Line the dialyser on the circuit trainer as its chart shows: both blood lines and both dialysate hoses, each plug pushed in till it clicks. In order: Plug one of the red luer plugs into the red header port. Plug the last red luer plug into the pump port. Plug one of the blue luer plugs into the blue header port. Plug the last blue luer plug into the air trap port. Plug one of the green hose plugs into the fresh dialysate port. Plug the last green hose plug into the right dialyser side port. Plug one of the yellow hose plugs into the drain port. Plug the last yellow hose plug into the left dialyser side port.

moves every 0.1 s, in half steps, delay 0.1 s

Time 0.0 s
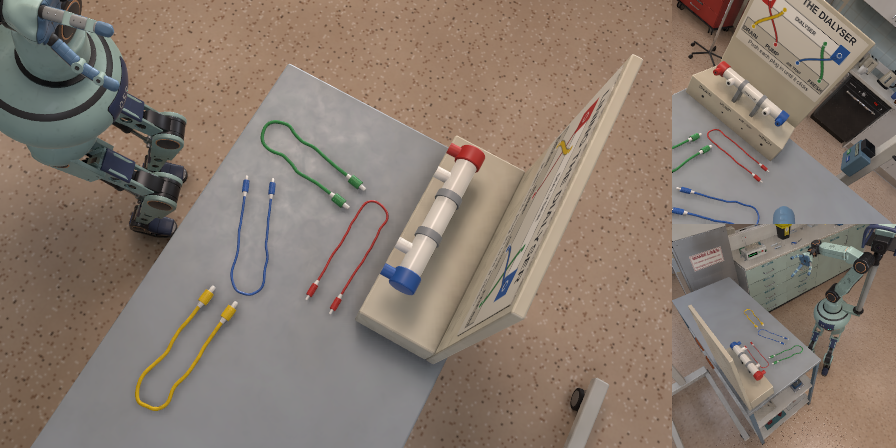C572 R435713388597517480480495402142t500418647i571541647m429541647e400703484

hold
B501498499
B504493498
B507486496
B510479494
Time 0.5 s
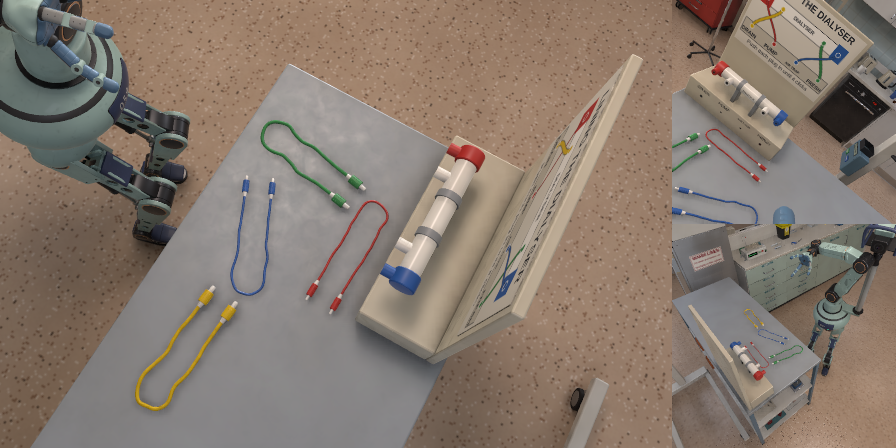C572 R435713386596516479480494402142t500418647i571541647m429541647e401703483

B513473493
B515469492
B516467491
B516467491
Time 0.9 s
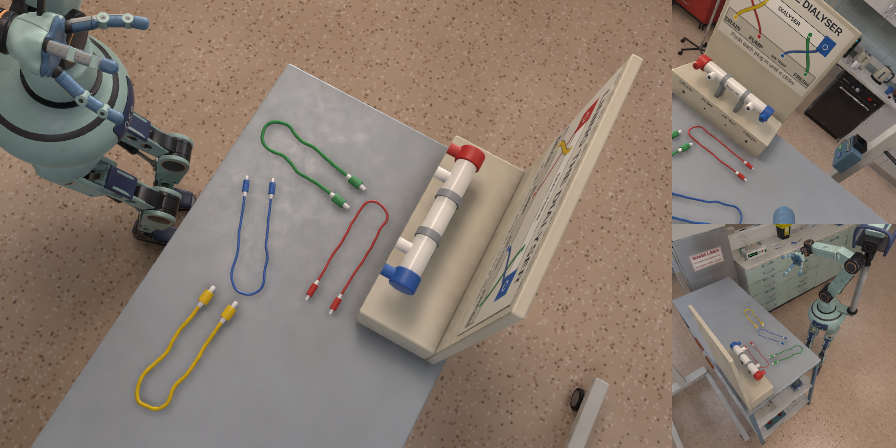C572 R438713372596516477478495403142t500418647i571541647m429541647e406703471

B516468491
B514471492
B512475493
B510480494
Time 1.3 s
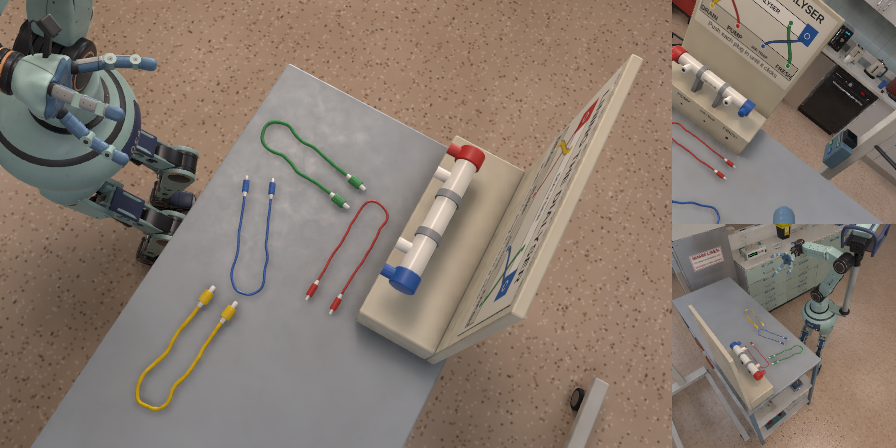C572 R442714356595517475475495403142t500418647i571541647m429541647e412703455

B507486496
hold
hold
hold
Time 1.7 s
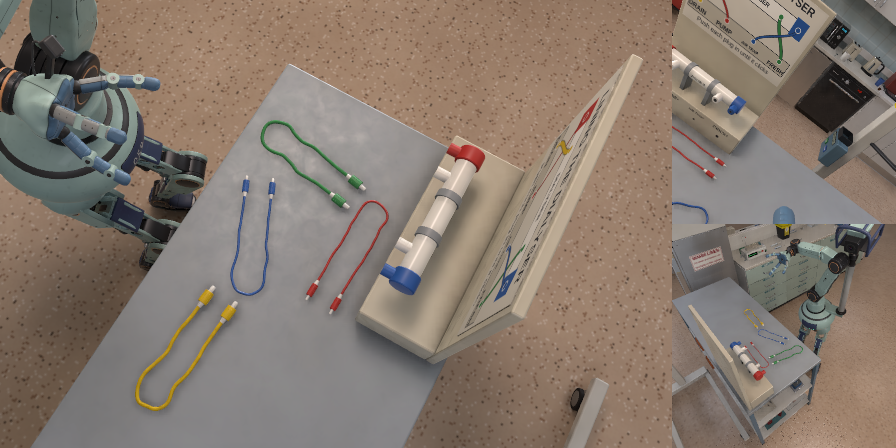C572 R443713350595517474474495403142t500418647i571541647m429541647e414703449

hold
hold
hold
hold
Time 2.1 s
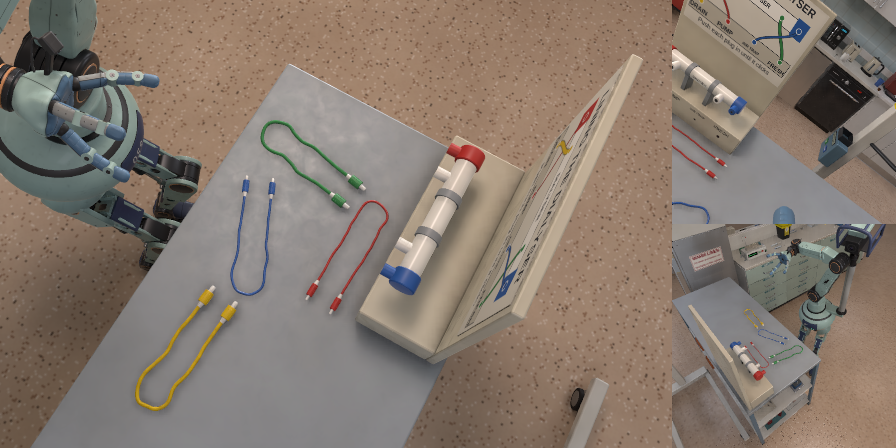C572 R443713351595517474474495403142t500418647i571541647m429541647e414703449

R481508502498502502500t500502500i498499500m502499500
R463518500497506504500t500512500i490494500m510494500
R442530496499508506500i490494500m510494500
R427538495498508508500t500510499i491495499m509495499
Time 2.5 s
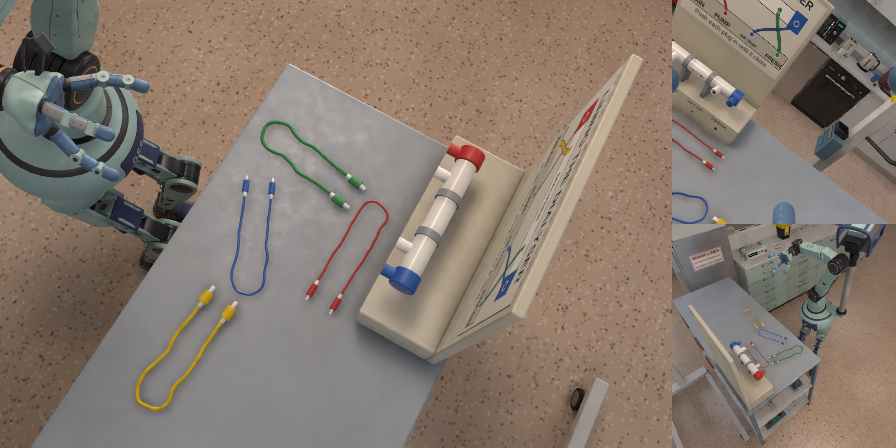C572 R435717351594518470471493405127t500428647i562536647m438536647e418703446

R422542494501506506500t500506499i491495499m509495499
R424542494504504503500t500505500i490495500m510495500
R430542493505500503500t500505500i489494500m511494500
R439544491507496504500t500507500i489494500m511494500
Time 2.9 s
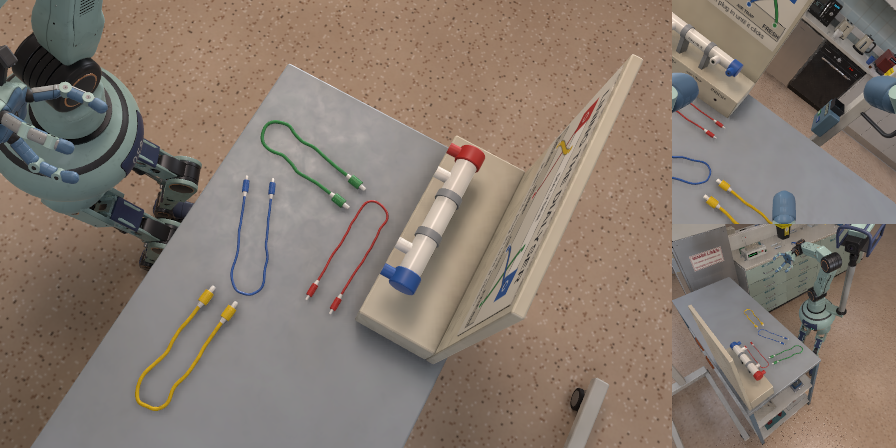C572 R420725350592521467468493406108t500435646i552530647m448530647e420701437

R452548484509488508500t500508500i490494500m510494500
R472552480509482514500t500509500i490494500m510494500
R494554472510476521500t500509500i490494500m510494500
R515554468511472525500t500509500i490494500m510494500
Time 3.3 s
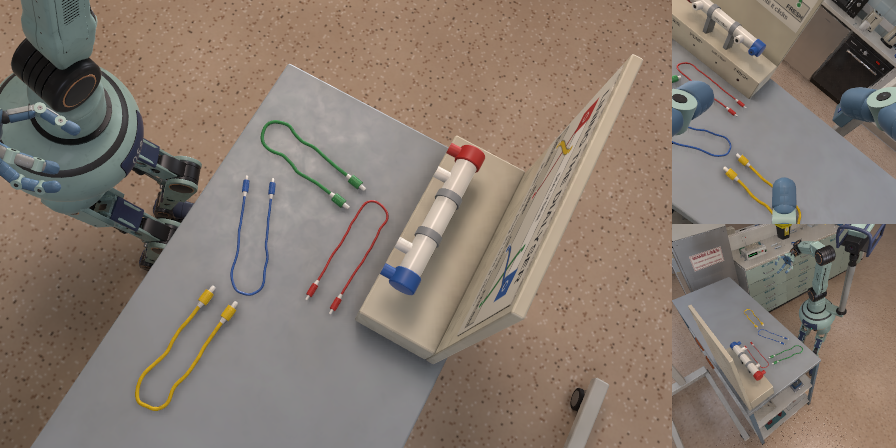C572 R412738346593531481481497402078t500447646i538522647m462522647e409695422

R531554468510470529500t500508500i490494500m510494500
R542552468506470530500t500512500i490494500m510494500
R550552468503472533500t500512500i491495500m509495500
R556552469503474535500t500512500i496497500m504497500
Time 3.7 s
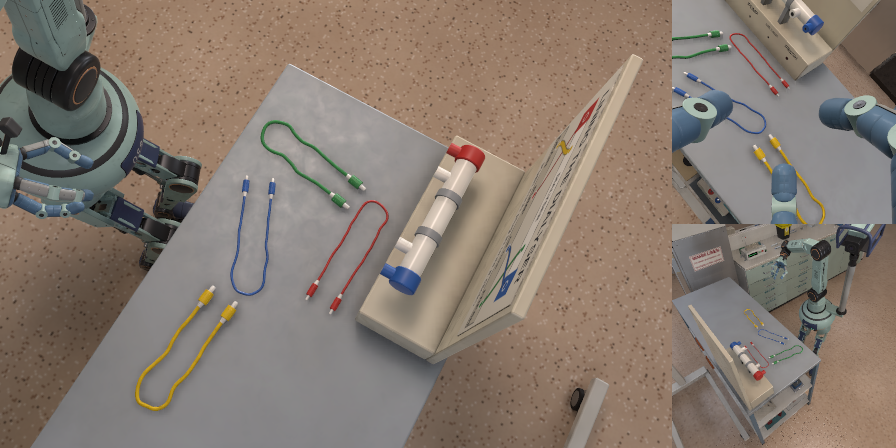C572 R420750339585552504504501400051t500460647i526515647m474515647e402694413

R563550472501474535500t500512500i497498500m503498500
R567550473497476534500t500503499i495497498m505497498
R571548474495478534500t500510496i483490493m517490493
R574546477493478533500t500503499i497498499m503498499
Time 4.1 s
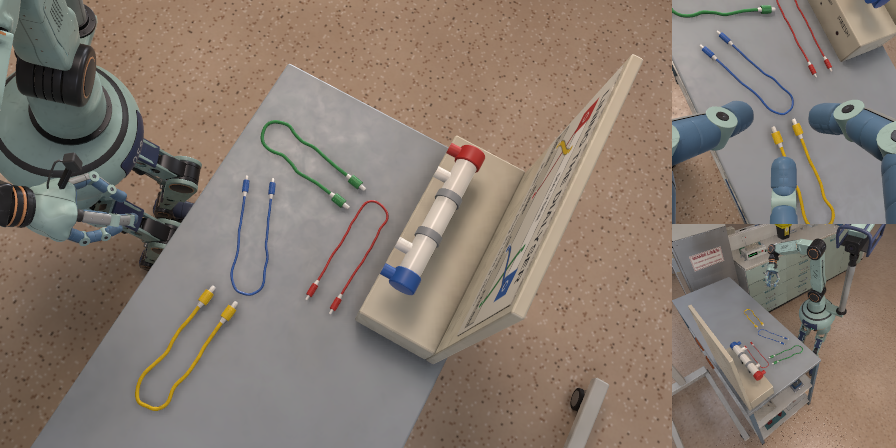C572 R435762333566572519523505403031t500471645i518510644m482510644e402694405

R578544478489480532500t500511497i490495495m510494495
R582546479488482530500t500499503i509505504m491505504
R584546481484482529500
R585544483482482529500i509505504
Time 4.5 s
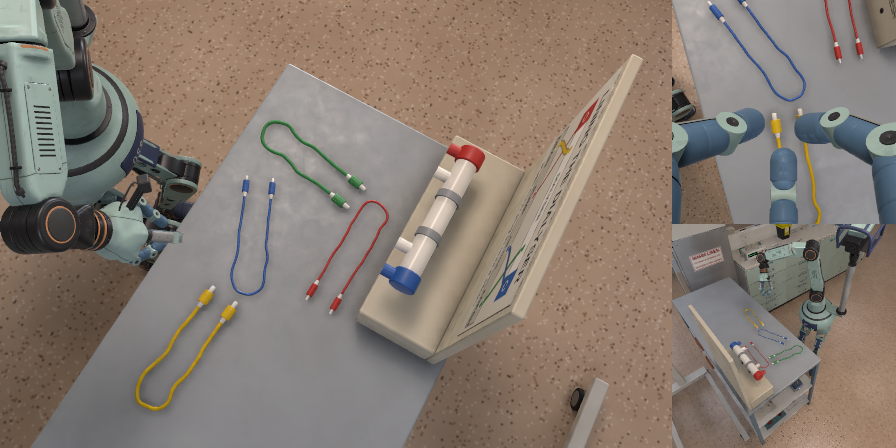C572 R449772329546586522536505407026t500476645i517510644m483510644e404695400

R589546484478484526500t500499500
R589548486477484524500m499501500
R589548486477484522500
R588550488475484521500
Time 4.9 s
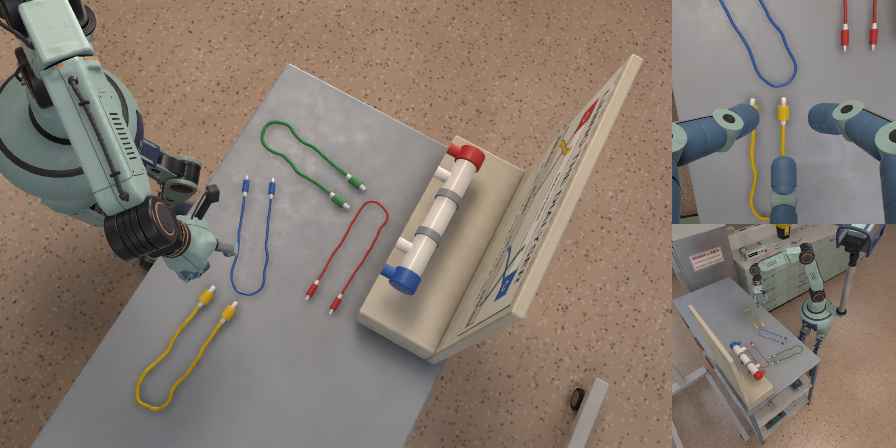C572 R467783326525596513548499412037t500474646i523513647m477513647e412698393

R588552488474484519500
R588552490472484517500
R586554491472484517500
R583554493470484514500
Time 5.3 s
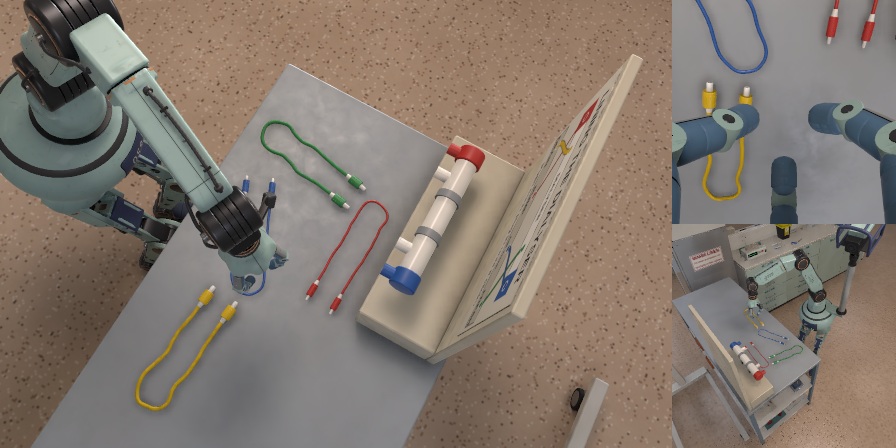C572 R488796322507600494561491421037t500474646i523513647m477513647e427706387

R583556493471482512500
R581556495471482512500
R579558494469480512500
R579560494469480510500
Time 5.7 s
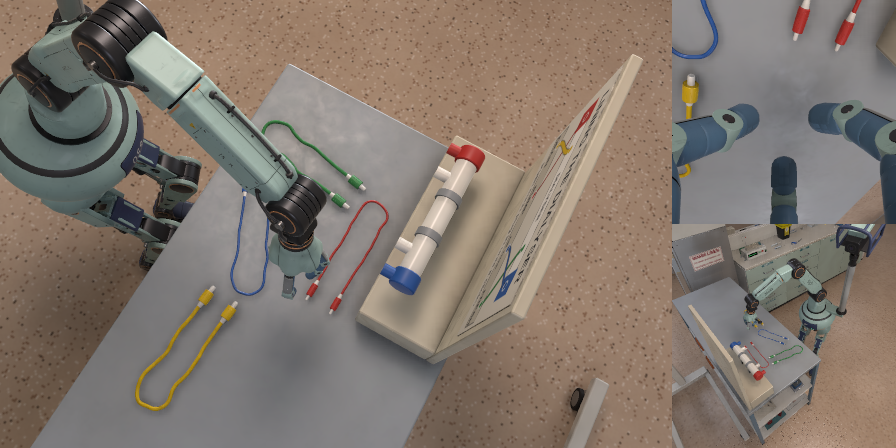C572 R504807321500597476572483432037t500474646i523513647m477513647e437712385

R575562493470480508500
R571568494472480508500
R562572495474480507500
R554574495479484504500
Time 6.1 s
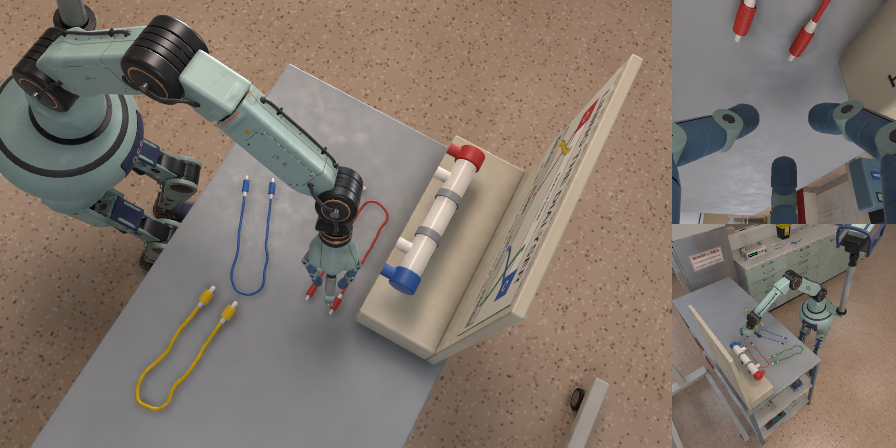C572 R521823319498589454584476451037t500474646i523513647m477513647e454727385

R536564495487490501500
R517548495494496501500
R507526495496498499500
hold
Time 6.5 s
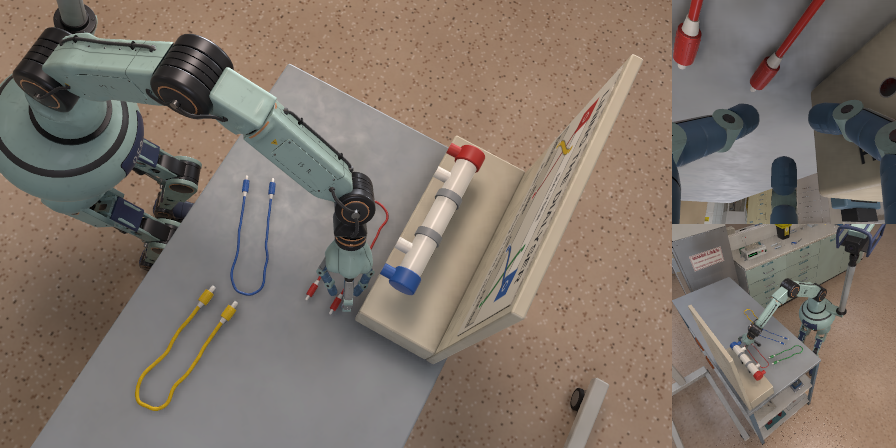C572 R527834318499586448586475457037t500474646i523513647m477513647e460735384

hold
hold
R498500500
Rt500489500i491495500m509495500
Ri492495501m508495501
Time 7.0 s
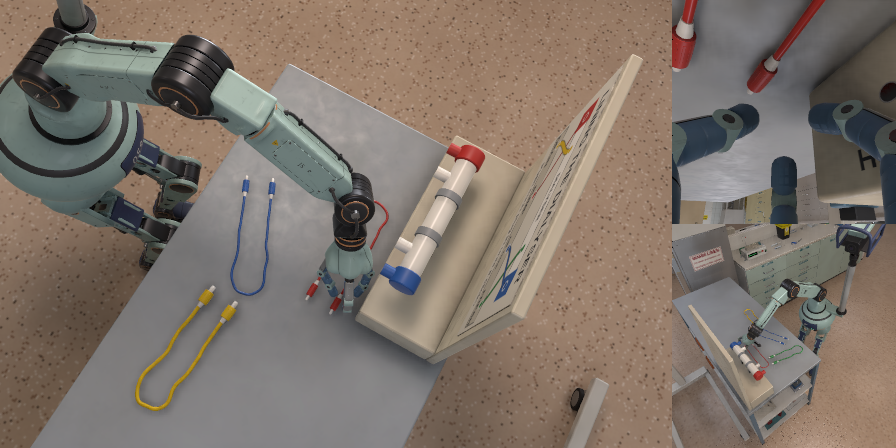C572 R527834318500585448586474457037t500473646i523513647m477513647e460735384

Ri491495500m508495501
Ri489494498m508495500
Ri488494496m509495499
Ri491495497
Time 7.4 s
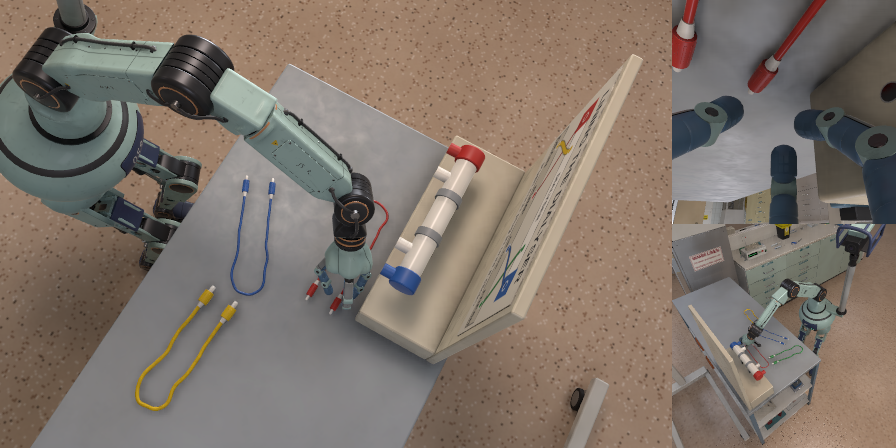C572 R527834318500585448586474457029t500463646i513507647m486508648e460735384

hold
hold
hold
hold
R498512498502502502500
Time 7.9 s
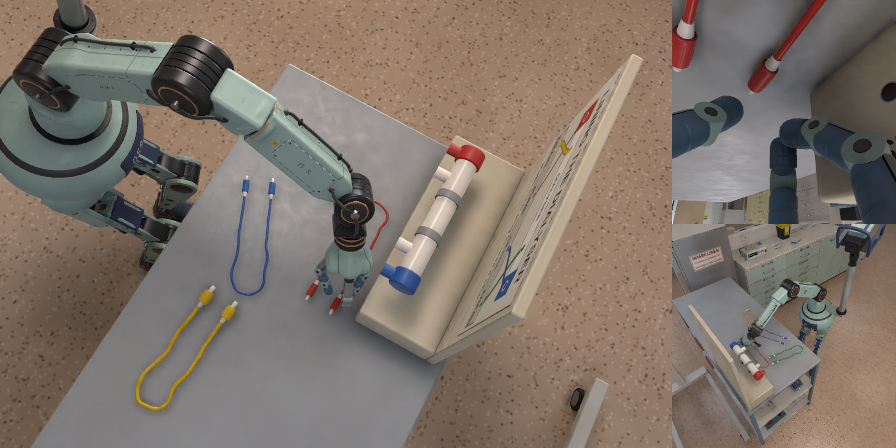C572 R527834318500585448586474457019t500463646i505503645m492504647e460735384

R499524496503504505500
R501532496505502507500
R502534498505500507500
R500530500506500509500
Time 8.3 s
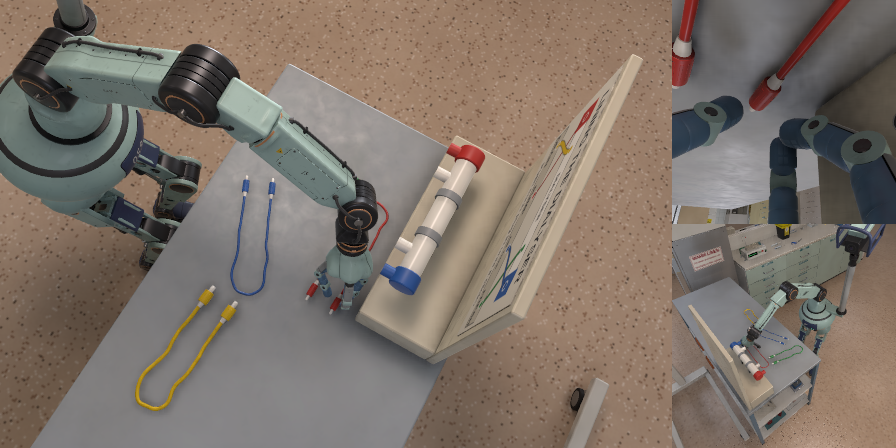C572 R527839317496587450587479455019t500463646i505503645m492504647e462739383

R500526502506500511500
R496518501506500511500
R493514505508500512500
R491510506508500512500
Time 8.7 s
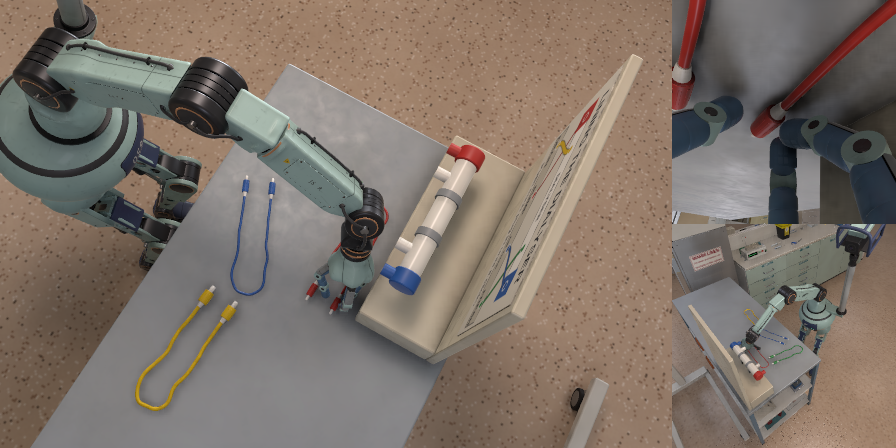C572 R526844318488588454588488454019t500463646i505503645m492504647e465745381

R489508506507500514500
R489506506507500514500
R488504508508500512500
R489504506507500508500
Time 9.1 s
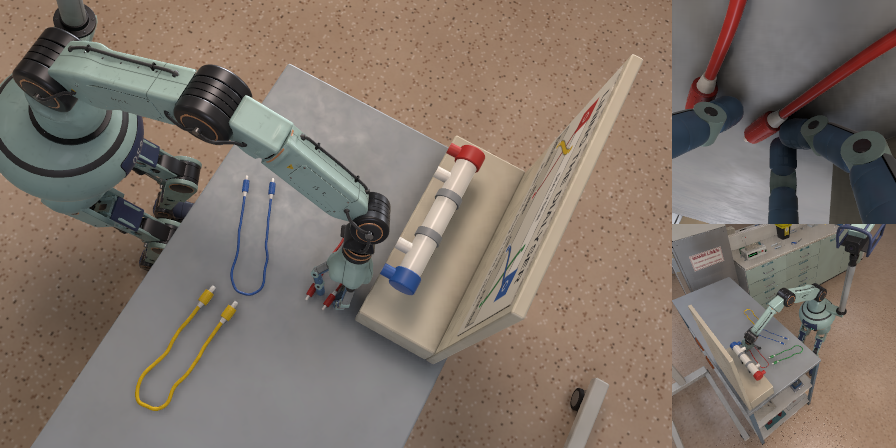C572 R523846319480589460589499454019t500463646i505503645m492504647e467749380

R491504504503500507500
R496504501501500504500
R502504500
R502504498
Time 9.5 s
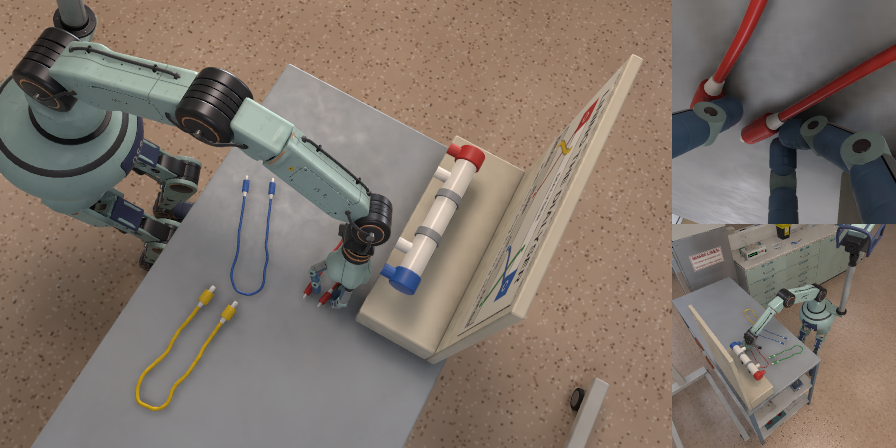C572 R522846320476589462589504454019t500463646i505502644m492504647e467751380

Rt500501501
R502504498500500500500
Rt500502501
Rt500503500
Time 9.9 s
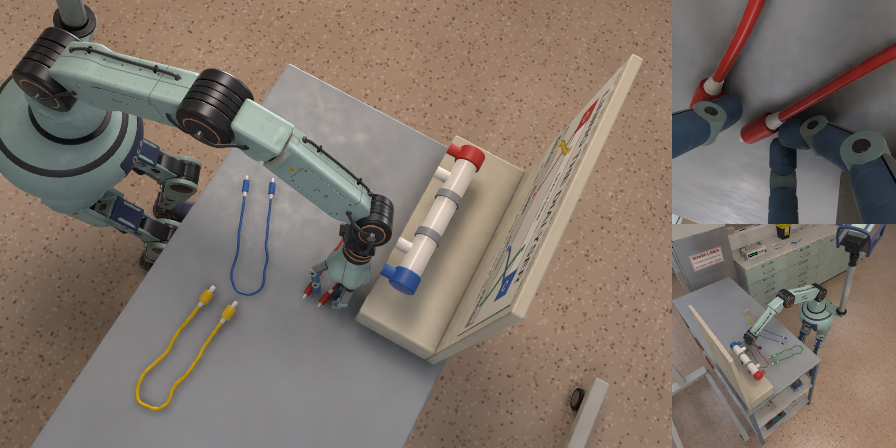C572 R522846320476589462589505454019t500462647i505502644m491504647e467751379

R500504500t500506499i499500502m505498499
Rt500506499
Rt500506500
R500502498t500505500
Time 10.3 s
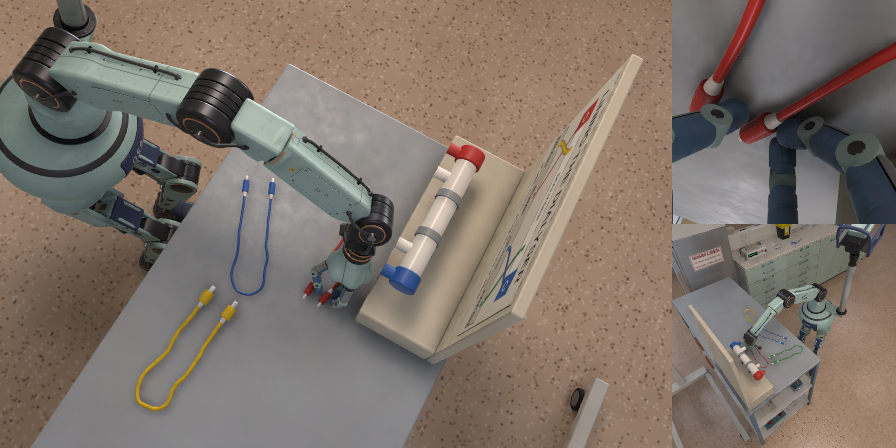C572 R522846320476589462589504454014t500467646i504501645m492503648e468751379

Rt500505500
Rt500506500
Rt500505500
Rt500505498i494498496m511495494
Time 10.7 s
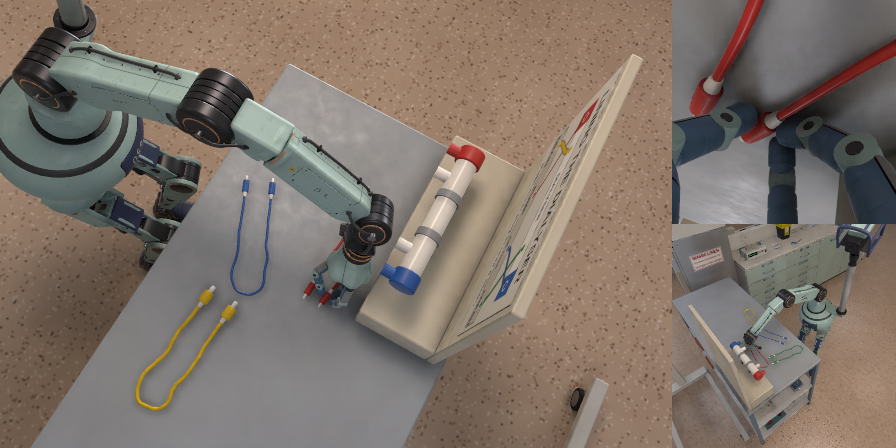C572 R522846320476589462589504454011t500473647i504501646m492503648e467751379

Rt500516493i480490485m524487483
Rt500526487i470484473m534482469
Rt500527485i468483469m536482465
Ri467483469m536483466
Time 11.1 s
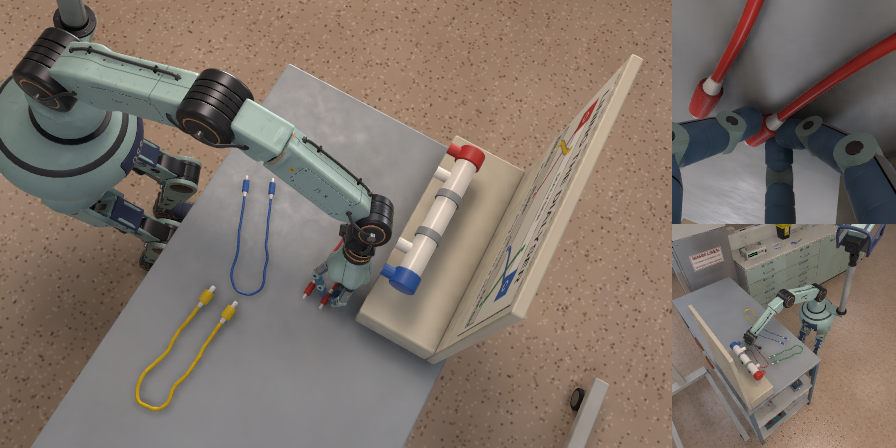C572 R522846320476589462589504454006t500477645i503500645m494500647e467751379

Rt500523488i470484473m534485470
Rt500519491i474486479m529487476
Rt500521489i471485475m532485472
Rt500524487i469483471m535484468
Rt500523488i470484472m534484470
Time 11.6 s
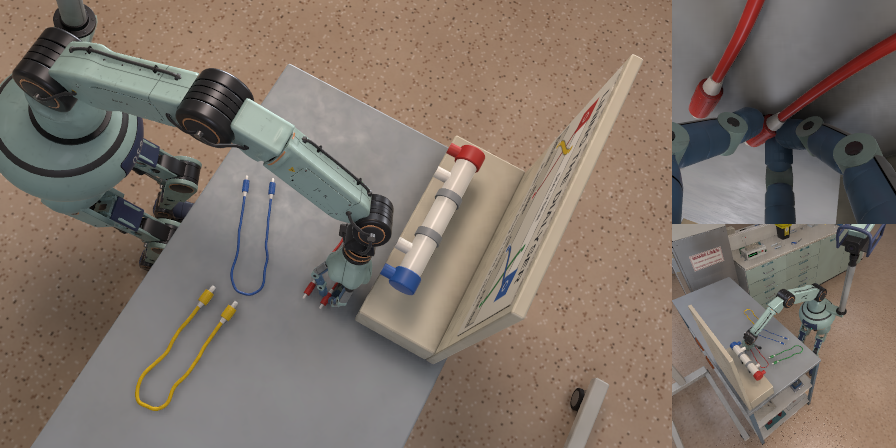C572 R522846320476589462589504454006t500477645i503500645m494500647e467751379

Rt500517492i476487480m528488478
hold
Rt500519491i474486478m530487476
Rt500518492i475487480m529488478
Rm528488478
Rt500519491i474486479m530487476
R500498500t500523488i470484473m534485470
R501478506t500520490i473486477m531486474
R503456517500496498500t500518492i475487480m528488478
R505454546502484498500
R505464573508470500500
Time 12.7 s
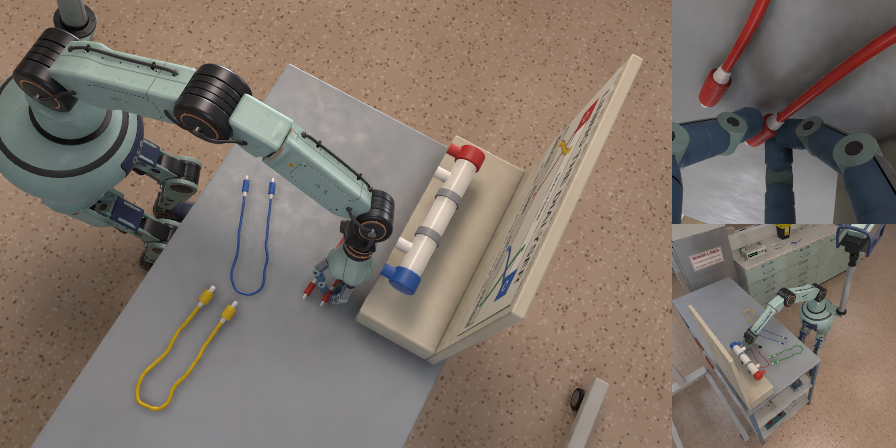C572 R522840323478590461590503457006t500477645i503500645m494500647e465744383

R507476575512456502500
R505484564512448502500t500519491i474486478m530487476
R503486556512444502500t500522489i471485474m532485472
R501484551510444502500t500525487i468483470m535484468
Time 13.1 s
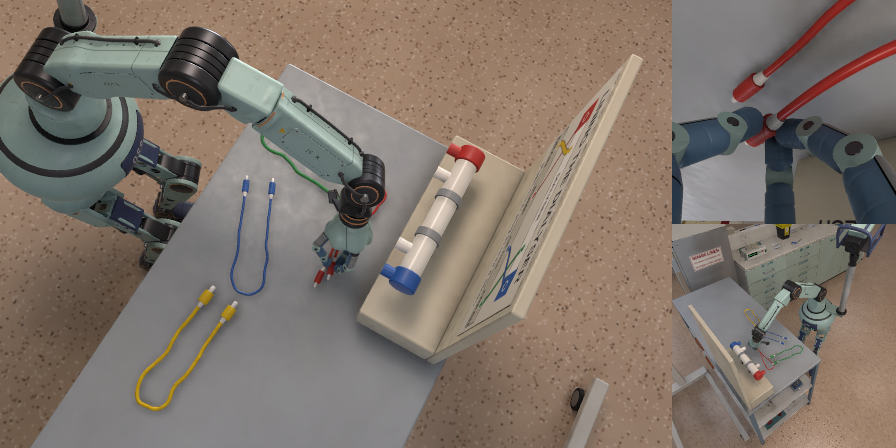C572 R524836337489592462599506485006t500477645i503500645m494499647e461734389

R501478553508444502500t500526486i467483468m536483466
R503476554507444504500
R503472554505444505500
R503468554503446507500
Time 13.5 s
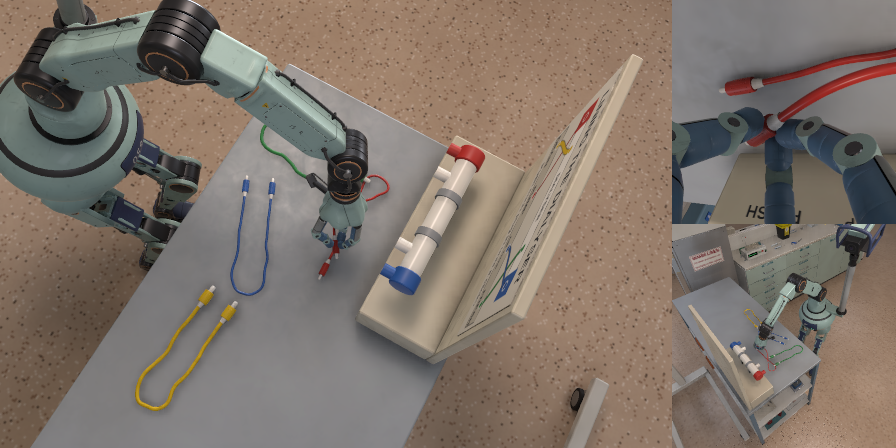C572 R525832348502594466596507528005t500477645i503501645m494499647e455724394

R504462558500446508500
R506460560500446508500t500522488i470484472m533485470
R511458566500448508500t500520490i473485476m531486474
R515452573499450506500t500518491i474486478m529487476
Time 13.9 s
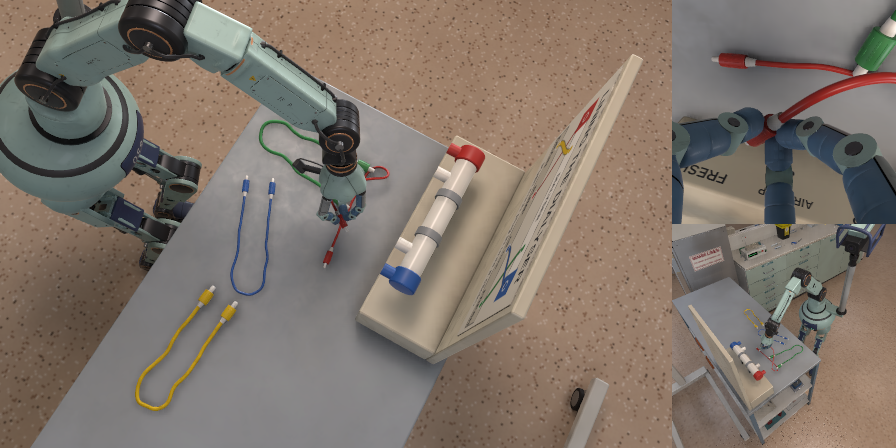C572 R526824361511595470576512564005t500477645i503501645m494499647e449717400

R524448581498456502500
R531448586498464498500
R547452590499472494500t500518492i475487480m529488478
R559460586502480488500m528488478
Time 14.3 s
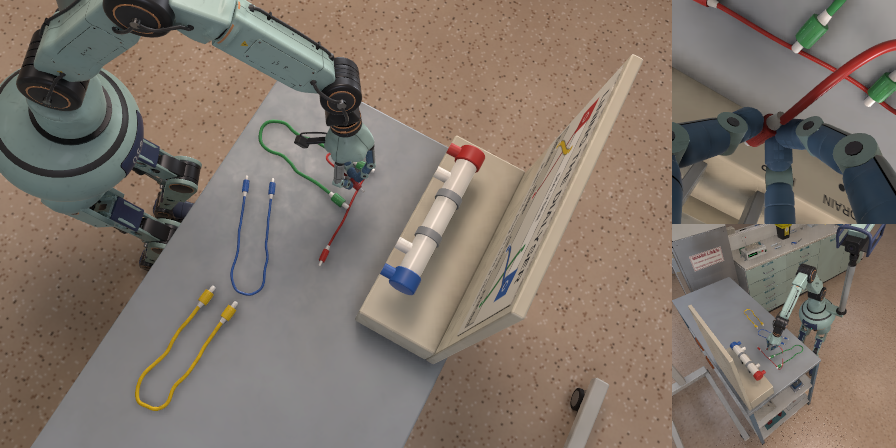C572 R532813378519594473550514585006t500477645i503501645m494499647e444711407

R577472580503484486500
R590484568503488486500t500520490i472485476m531486474
R596494547501492486500t500523488i470484472m534485470
R595498524501496484500t500526486i467483468m536483466
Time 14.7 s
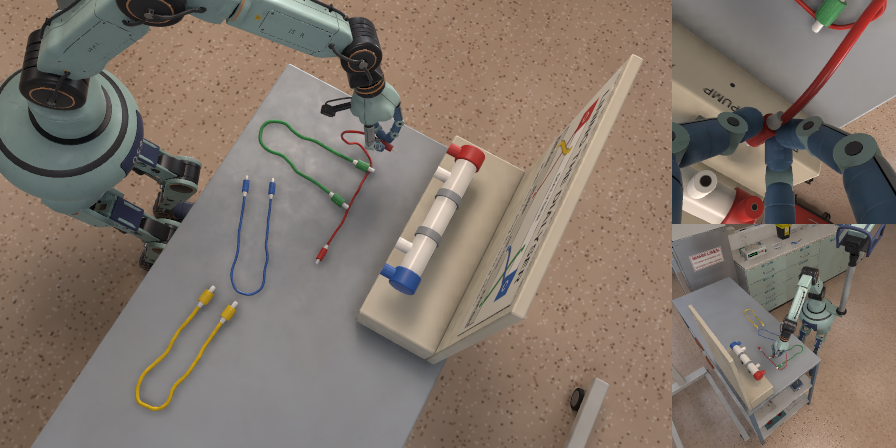C572 R548806396530593477540509591006t500477645i503501645m494499647e448715412

R577500504501498486500
R551502490500500490500
R525500489
R507500495t500523488i469484472m534485470
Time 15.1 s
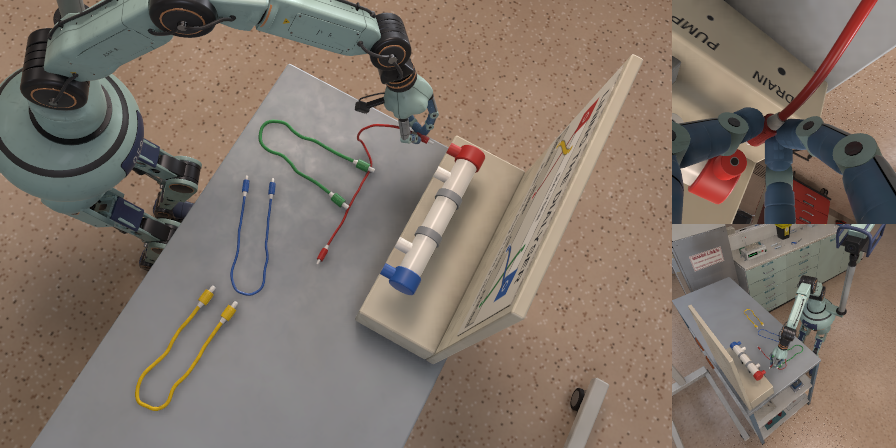C572 R565806398538590478539506592005t500477645i503501645m494499647e457723413

Rt500517492i475487480m528488478
hold
hold
R509496498498502498500
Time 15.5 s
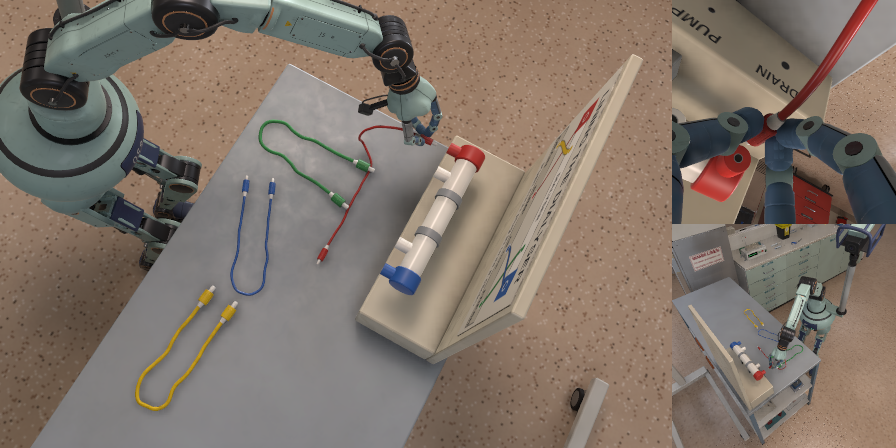C572 R566806397539589478539506592006t500477645i504501646m494499647e458724413

R517494497499502496500
R519496496499502496500
R517496495497502495500
R511498496
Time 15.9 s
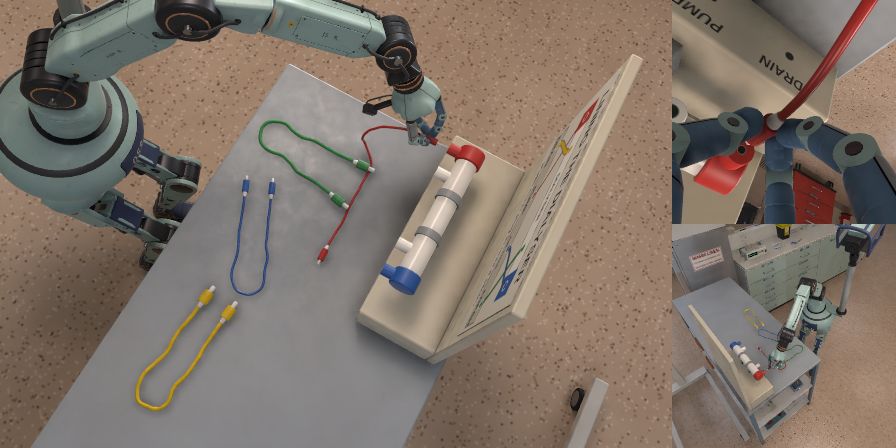C572 R569805397541588476540505591006t500477645i504501646m494499647e459725413

R507500497
R507500495
R509500494
R509500494
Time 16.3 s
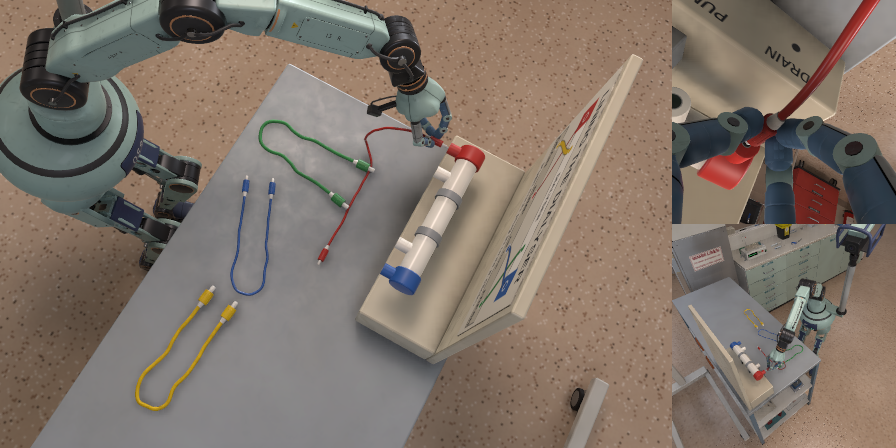C572 R571805396542587476541506591006t500477645i504501646m494499647e460726413

R509500496
hold
R503500496t500520490i472485476m531486474
Rt500523488i469484472m533485470
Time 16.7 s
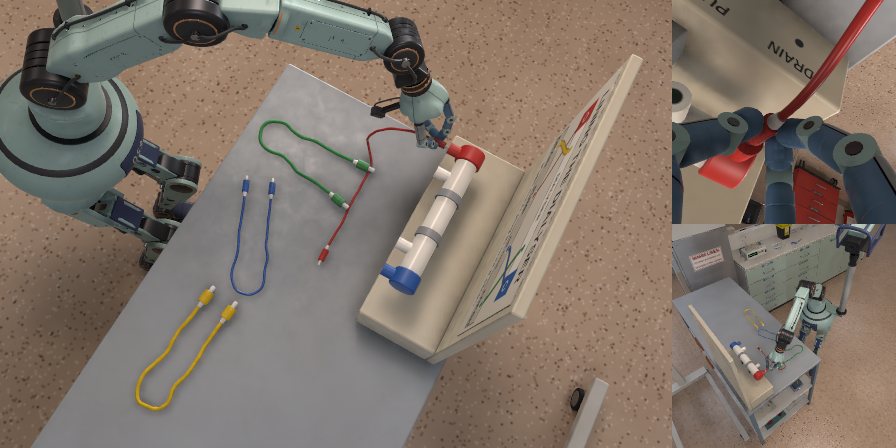C572 R572805395542587476541506591006t500477645i504501646m494499647e461728412

Rt500525486i467482468m536483466
hold
R505500497
R507500495
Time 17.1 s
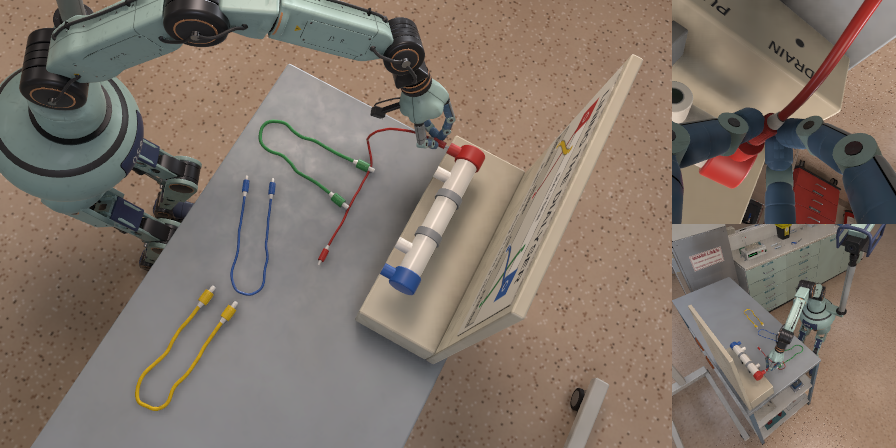C572 R572805395542587476541506591005t500478645i504501645m494499647e462728412

R512502492
R514500491
R516500491
R517502489
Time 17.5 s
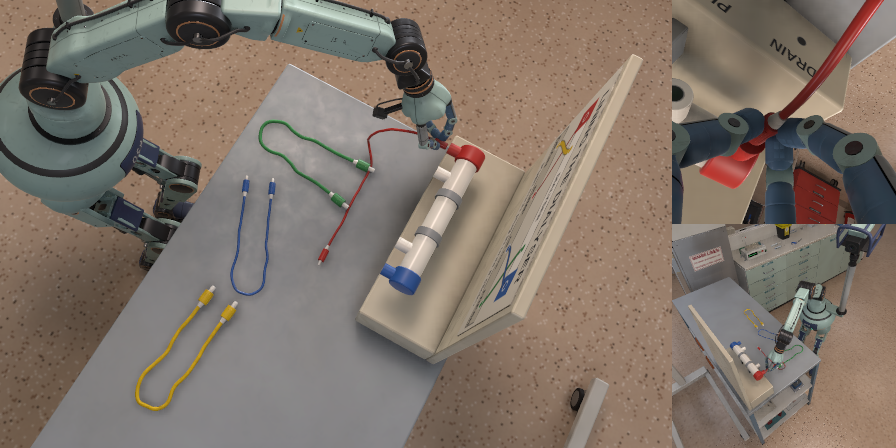C572 R573805395542588476541506591005t500478645i504501646m495499646e463729412

R514502491
hold
hold
R507502495
